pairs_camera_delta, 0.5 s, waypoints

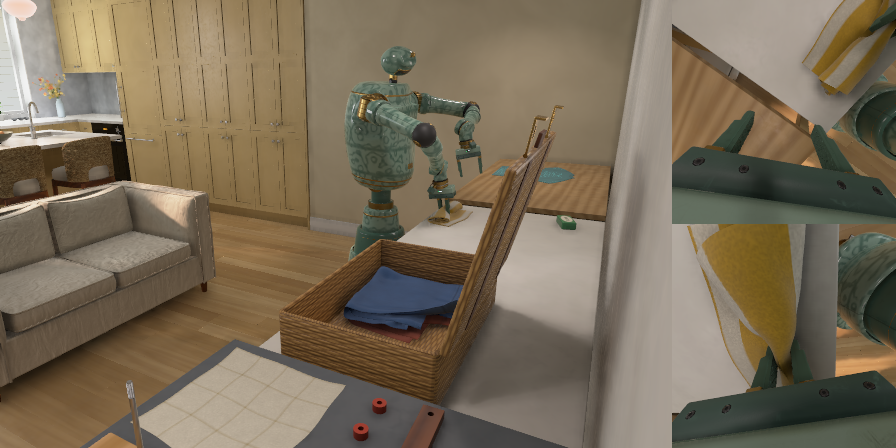R 489 -54 2153, 22 92 33, -86 2 50, 18. L 638 -242 2267, 20 96 18, -97 16 21, 79. Base. Camera 1405, -1 -95 -30

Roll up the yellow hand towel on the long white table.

R: position x=+4 y=+0 z=-4 rotation rx=+6.9 ry=-3.8 rz=+12.6 grip=-3 | L: position x=+0 y=+0 z=+0 | base forward=+0 left=+0 turn_left=+0.0
